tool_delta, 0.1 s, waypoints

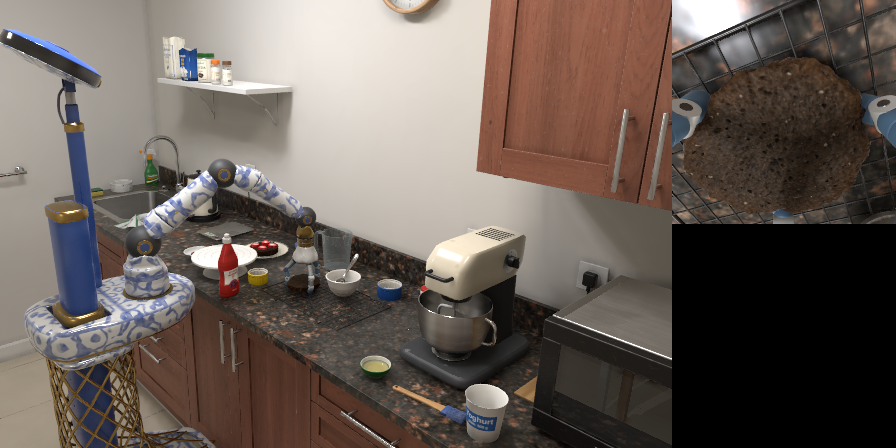R -103 848 1929, -1 100 -1, 99 1 -15, 103, tips 0 -64 146, 50 29 146, -49 28 146. Base. Camera 871, 0 31 95, 100 -1 0

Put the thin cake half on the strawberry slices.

R500500494499501501495t500508501i501500500m499502500 B500499500
